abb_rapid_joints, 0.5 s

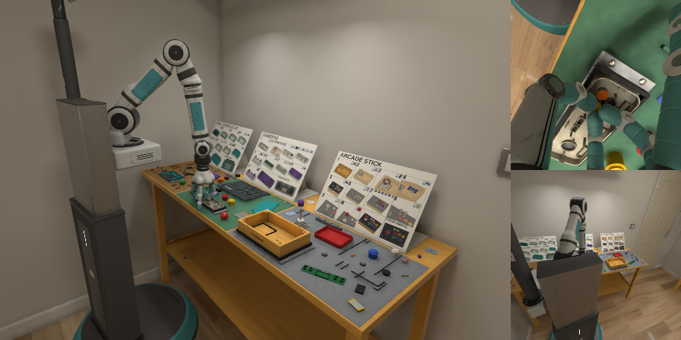R joints 37 36 138 -4 7 -3, 314 -194 874, -2 0 -100, 87 -50 -2, 7, tips 0 -11 133, 102 -33 138, 7 9 134, -8 9 133, -102 -33 138. Torso joints 793. Base. Camera -478 -1296 1465, 68 66 -31, 70 -72 1
MoveAbsJ [37.0,35.9,137.7,-4.5,7.2,-2.7], vmax, fine, tool0;
g_MoveTo 7.0;
Set_thumb [0.0,-11.4,133.4];
Set_index [102.3,-33.4,137.8];
Set_middle [6.7,8.8,133.9];
Set_ring [-7.7,9.3,133.3];
Set_little [-101.7,-32.7,138.2];
Set_torso [792.7];
Set_base [0.0,0.0,0.0];

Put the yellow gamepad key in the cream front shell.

g_MoveTo 12.5;
Set_thumb [0.0,-13.7,133.1];
Set_index [107.3,-35.4,133.8];
Set_middle [9.2,12.1,133.9];
Set_ring [-8.9,11.1,133.4];
Set_little [-107.7,-34.7,134.2];
Set_base [-0.1,-0.1,0.0];
